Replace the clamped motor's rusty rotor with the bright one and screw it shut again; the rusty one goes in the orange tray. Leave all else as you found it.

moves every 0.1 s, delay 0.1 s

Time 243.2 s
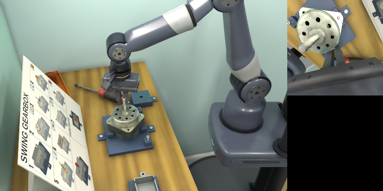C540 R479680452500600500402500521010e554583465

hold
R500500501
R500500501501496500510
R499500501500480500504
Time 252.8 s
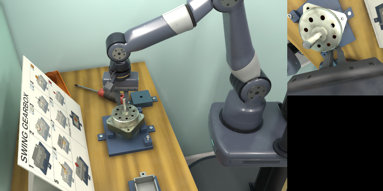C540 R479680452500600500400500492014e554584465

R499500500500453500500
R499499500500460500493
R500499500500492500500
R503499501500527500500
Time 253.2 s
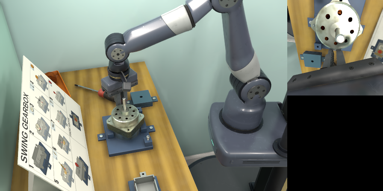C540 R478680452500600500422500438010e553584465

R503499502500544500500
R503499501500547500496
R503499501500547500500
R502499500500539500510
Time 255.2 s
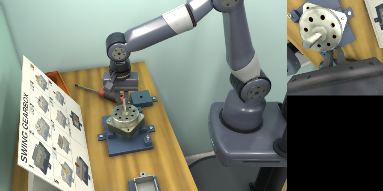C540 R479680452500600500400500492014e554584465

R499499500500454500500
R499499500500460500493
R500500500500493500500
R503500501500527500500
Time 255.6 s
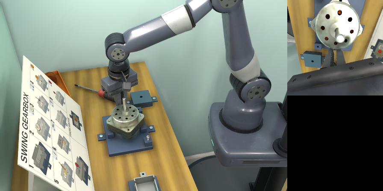C540 R478680452500600500421500439010e553584465

R503500502500543500500
R503500501500547500496
R503500501500546500500
R502500500500540500510
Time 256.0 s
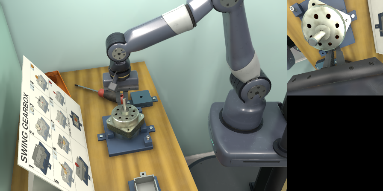C540 R479680452500600500400500497010e554584465

R501500500500508500504
R499500501500473500500
R498499501500456500500
R498499500500453500500
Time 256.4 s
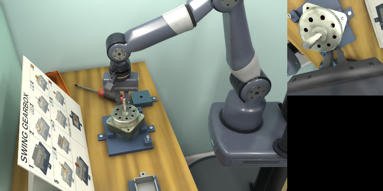C540 R479680452500600500400500493014e554584465

R499500499500453500500
R499500500500460500493
R500499501500492500500
R502499502500527500500
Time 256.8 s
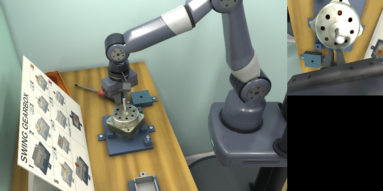C540 R478680452500600500421500438010e553584465

R503499502500544500500
R503499502500546500497
R503499501500547500497
R502499501500540500504
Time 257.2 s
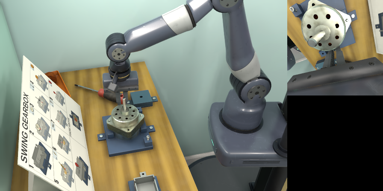C540 R479680452500600500400500496010e553584465

R501499501500508500500
R500499501500473500500
R499499500500457500500
R498500500500454500500
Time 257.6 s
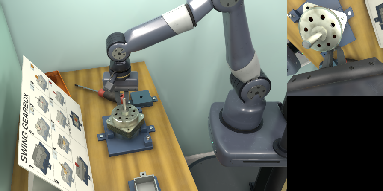C540 R479680453500600500400500493014e554584465

R498500500500453500500
R499500499500459500493
R501499500500492500500
R503499501500527500500
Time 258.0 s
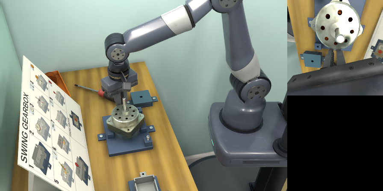C540 R478680452500600501422500438010e553584465

R503499502500544500500
R503499501500547500496
R503499501500547500500
R503499500500544501500
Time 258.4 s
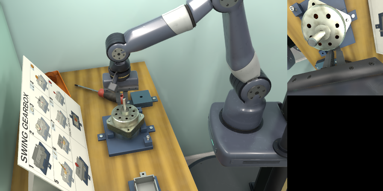C540 R479680452500600500400500496010e553584465

R502499500500528501500
R500499500500509500500
hold
hold
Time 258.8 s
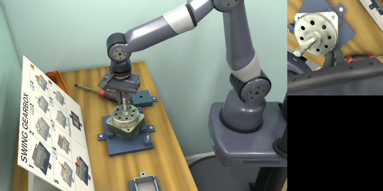C540 R479680452500600500404500529010e554583465

R499499501500481500510
R498499501499461500504
R498499500499453500500
R498499500500454500500
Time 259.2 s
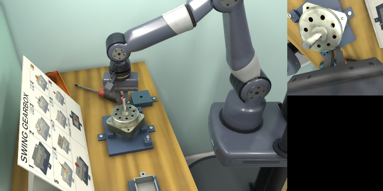C540 R479680452500600500400500492010e554584465

R499499500500454500500
R499500500500460500493
R501500500500493500500
R503500501500527500500
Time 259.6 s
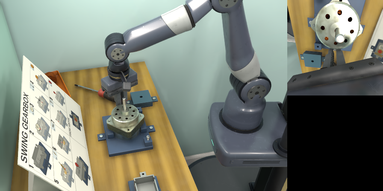C540 R478680452500600500421500439010e553584465

R503500501500543500500
R503500501500547500497
R503500501500547500497
R502500500500540500504
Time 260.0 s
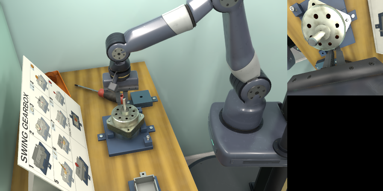C540 R479680452500600500400500496010e553584465

R501500500500508500500
R499500500500474500500
R498500500500457500500
R498499500500453500500
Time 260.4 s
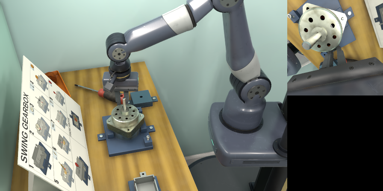C540 R479680452500600500400500493014e554584465

R499499500500453500500
R499499500500460500493
R500499501500492500500
R502499501500527500500
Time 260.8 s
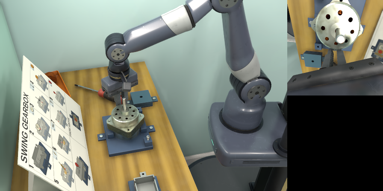C540 R478680452500600500421500438010e553584465

R503499502500543500500
R503499501500546500500
R503499501500548501497
R502499501500540501504
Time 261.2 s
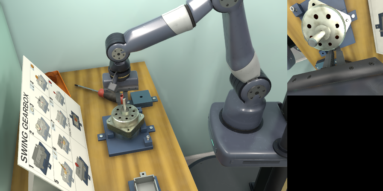C540 R479680452500600500400500496010e553584465

R501499501500507500500
R500500500500473499500
R499500500500457500500
R498500500500453500500
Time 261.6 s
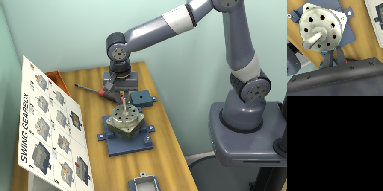C540 R479680452500600500400500492014e554584465

R498499500500454500500
R499500500500460500493
R501500501500491500500
R502499501500527500500
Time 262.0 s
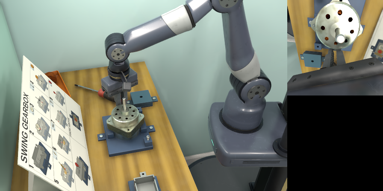C540 R478680452499600500421500438010e553584465

R503499502500544500500
R503499501500547500497
R503499501500546500497
R502499500500540500504
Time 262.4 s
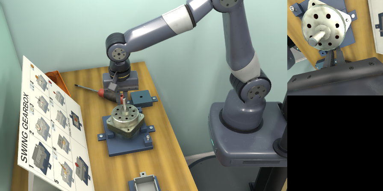C540 R479680452500600500400500497010e554584465

R501499500500507500500
R499500501500473500500
R499500501500457500500
R499500500500453500500
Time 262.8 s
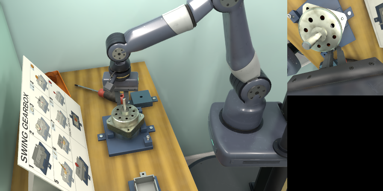C540 R479680452500600500400500493014e554584465

R499499499499453500500
R499499500499460500493
R500499501500492500500
R502500502501526500500
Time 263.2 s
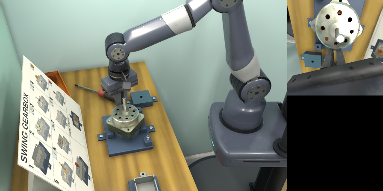C540 R478680452500600500421500438010e553584465

R503500502500544500500
R503500502500547500497
R503500501500547500497
R502500501501541500504
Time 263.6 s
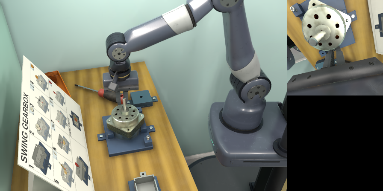C540 R479680452500600500400500497010e554584465

R501500501500507500500
R499500501500473500500
R499499500500457500500
R499499500500454500500
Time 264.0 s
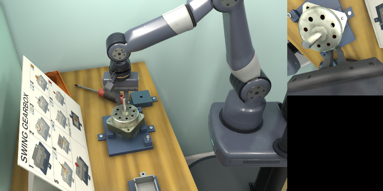C540 R479680452500600500400500493014e554584465

R499499500500453500500
R499500500500460500493
R500500500500493500500
R501499501500527500500
